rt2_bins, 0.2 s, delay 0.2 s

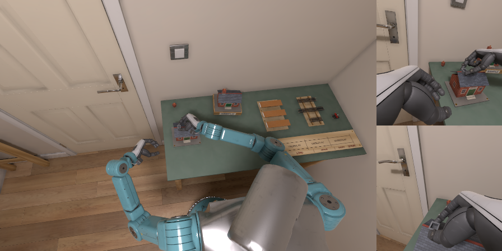R 556 190 111, 1 68 -74, 100 -1 1, 6, tips 16 31 124, 15 60 126, 7 45 63. L 443 321 122, -1 -74 -67, -99 -6 8, 25, tips 15 -27 124, 21 -67 125, 4 -66 125. Base. Camera 130 224 1026, 42 -8 -90, -14 -99 2

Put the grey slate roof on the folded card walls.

0 128 128 127 125 128 128 255 128 128 128 128 128 128 128 128 128 128 128 128 128 128 128 190 128 128 128 128 128 128 128 128 128 128 128 128
